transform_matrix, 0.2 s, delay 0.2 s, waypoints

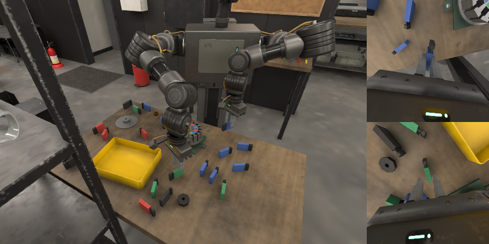R 628 -166 70, 0 0 -100, -77 -63 0, 25. L 402 47 102, 1 0 -100, -80 -61 -1, 11. Base. Camera 1118 -101 641, -80 -7 -60, -8 100 -1
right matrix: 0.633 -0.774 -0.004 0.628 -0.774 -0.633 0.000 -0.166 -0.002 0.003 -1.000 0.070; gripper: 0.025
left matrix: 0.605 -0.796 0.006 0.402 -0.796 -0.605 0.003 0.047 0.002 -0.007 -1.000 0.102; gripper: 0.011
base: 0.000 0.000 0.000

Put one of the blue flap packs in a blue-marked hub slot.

right matrix: 0.633 -0.774 -0.004 0.628 -0.774 -0.633 0.000 -0.166 -0.002 0.003 -1.000 0.069
left matrix: 0.466 -0.885 0.007 0.408 -0.885 -0.466 0.002 0.025 0.002 -0.006 -1.000 0.114; gripper: 0.000
